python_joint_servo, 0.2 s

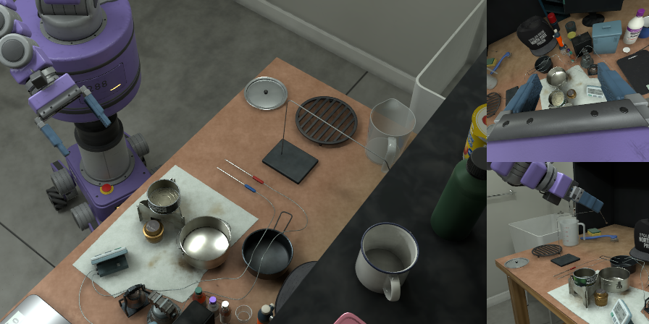R joints 34 4 21 32 53 4 71, 536 -173 1254, 82 19 -54, 15 -98 -12, 94. Torso joints 198. Base. Camera 1398 -370 2306, -48 34 -81, 55 83 2
arm.servo_j([0.587, 0.062, 0.369, 0.566, 0.924, 0.072, 1.233])
arm.gripper.move(0.094)
torso.move(0.198)
base.move(0.000, 0.000, 0.000)

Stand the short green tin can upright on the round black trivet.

arm.servo_j([0.587, 0.062, 0.370, 0.566, 0.924, 0.072, 1.232])
base.move(-0.013, -0.012, 0.090)
